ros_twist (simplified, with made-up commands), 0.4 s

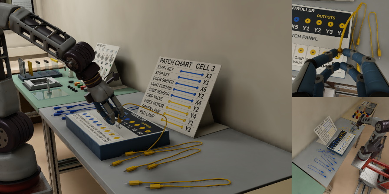R 647 -201 134, 43 7 -90, 17 -99 1, 8, tips 18 -12 146, 18 12 147, -18 5 146, -18 -7 146. Base. Camera 201 -1403 510, 42 88 -23, 90 -44 -6

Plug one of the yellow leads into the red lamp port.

twist: {linear: {x: -0.004, y: 0.022, z: -0.064}, angular: {x: 0.03, y: -0.25, z: -0.01}}
gripper: {position: 0.000}
thumb: {thumb_x: 0.000, thumb_y: -0.005, thumb_z: 0.002}
index: {index_x: 0.000, index_y: 0.007, index_z: 0.002}
middle: {middle_x: 0.000, middle_y: 0.007, middle_z: 0.002}
ring: {ring_x: 0.000, ring_y: -0.007, ring_z: 0.003}
cmd_vel: {linear: {x: 0.000, y: 0.000}, angular: {z: 0.000}}
